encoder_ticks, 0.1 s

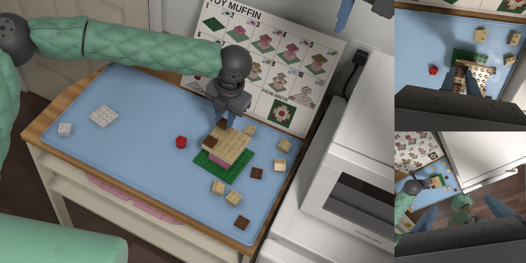R joints 3 137 29 94 143 -109 54, 519 -429 581, 0 0 -100, -48 -88 0, 110. L joints 111 9 -100 95 110 -83 57, 678 -204 118, 0 1 -100, -43 -90 0, 25. Torso joints 448. Camera -104 -216 1079, 60 6 -79, 17 -98 5
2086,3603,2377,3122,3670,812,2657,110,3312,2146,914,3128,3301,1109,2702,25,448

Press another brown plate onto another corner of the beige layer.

2085,3603,2377,3122,3670,812,2657,110,3310,2145,913,3127,3300,1111,2703,13,448
